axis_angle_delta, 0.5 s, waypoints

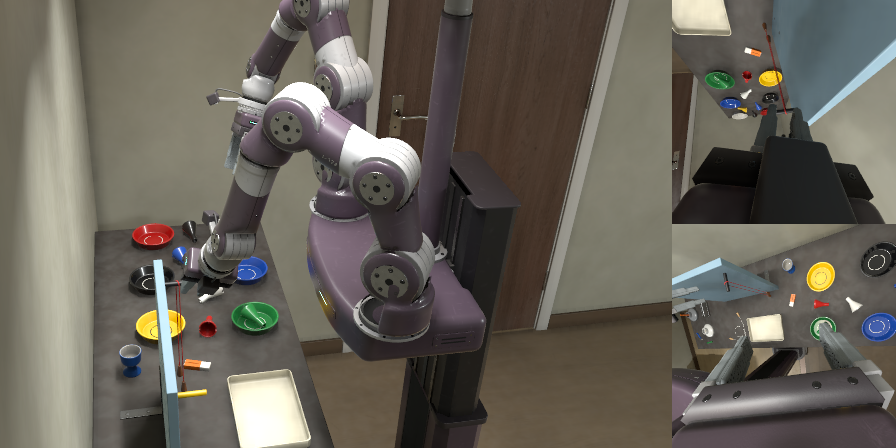R 256 -383 467, 31 31 -90, 7 -95 -30, 94. L 373 -85 363, 29 -54 -79, 95 3 32, 22. Camera 446 1210 1281, -22 -83 -51, -97 22 6

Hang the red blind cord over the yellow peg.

right position: 0.1 0.0 0.0
left position: 0.5 -2.8 -2.1; rotation: -0.45 0.08 0.89 12.3
